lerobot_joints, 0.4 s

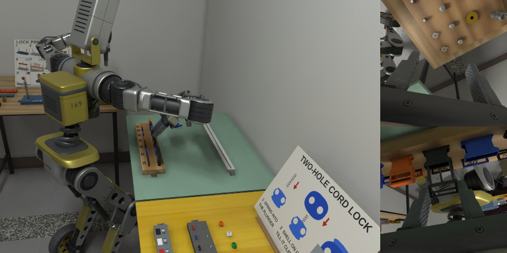R joints 92 71 -108 124 -56 80 -99, 231 -202 97, -55 38 -75, -58 -82 0, 41. L joints 88 78 -68 103 -85 110 -54, 380 410 224, 0 0 -100, 98 17 0, 70. Torso joints 332. Base. Camera -660 -1143 790, 69 57 -45, 66 -74 7
{"right_j1.pos": 91.9, "right_j2.pos": 70.7, "right_j3.pos": -108.0, "right_j4.pos": 124.2, "right_j5.pos": -56.1, "right_j6.pos": 80.2, "right_j7.pos": -99.3, "right_grip.pos": 37, "left_j1.pos": 88.4, "left_j2.pos": 78.1, "left_j3.pos": -67.7, "left_j4.pos": 103.2, "left_j5.pos": -85.2, "left_j6.pos": 110.3, "left_j7.pos": -54.1, "left_grip.pos": 63, "t1.pos": 331.8, "forward.pos": 0.0, "left.pos": 0.0, "turn_left.pos": 0.0}

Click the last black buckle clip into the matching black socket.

{"right_j1.pos": 88.4, "right_j2.pos": 69.3, "right_j3.pos": -108.1, "right_j4.pos": 118.2, "right_j5.pos": -49.9, "right_j6.pos": 82.3, "right_j7.pos": -105.6, "right_grip.pos": 28, "left_j1.pos": 88.4, "left_j2.pos": 78.1, "left_j3.pos": -67.6, "left_j4.pos": 103.2, "left_j5.pos": -85.2, "left_j6.pos": 110.4, "left_j7.pos": -54.1, "left_grip.pos": 63, "t1.pos": 331.5, "forward.pos": 0.0, "left.pos": 0.0, "turn_left.pos": 0.0}
